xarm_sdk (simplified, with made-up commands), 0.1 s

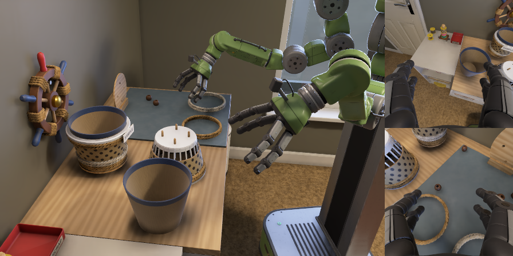R 610 -249 950, 61 29 -74, 43 -90 0, 103, tips 18 -60 147, 18 59 146, -18 59 147, -18 -60 146. L 560 471 1176, 79 0 -62, 0 -100 0, 126, tips 18 74 147, 18 -74 147, -18 -74 147, -18 74 147. Base. Camera 763 1099 1613, -11 -84 -53, -99 12 2
right.set_servo_cartesian([610.0, -248.5, 949.8, -179.8, -42.4, 25.5])
right.set_gripper_position(694)
right.move_thumb(18.4, -59.7, 146.7)
right.move_index(18.4, 59.4, 146.4)
right.move_middle(-18.4, 59.4, 146.7)
right.move_ring(-18.4, -59.9, 146.5)
left.set_servo_cartesian([559.8, 470.6, 1176.4, 179.8, -52.0, 0.3])
left.set_gripper_position(850)
left.move_thumb(18.4, 74.0, 146.6)
left.move_index(18.4, -74.1, 146.5)
left.move_middle(-18.4, -74.1, 146.5)
left.move_ring(-18.4, 74.1, 146.5)
base.move(0.0, 0.0, 0.0)

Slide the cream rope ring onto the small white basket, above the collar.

right.set_servo_cartesian([577.6, -291.3, 933.1, -180.0, -41.4, 26.6])
right.set_gripper_position(699)
right.move_thumb(18.4, -60.4, 147.1)
right.move_index(18.4, 59.7, 146.4)
right.move_middle(-18.4, 59.7, 146.6)
right.move_ring(-18.4, -60.3, 146.4)
left.set_servo_cartesian([559.6, 470.6, 1176.3, 179.9, -52.0, 0.2])
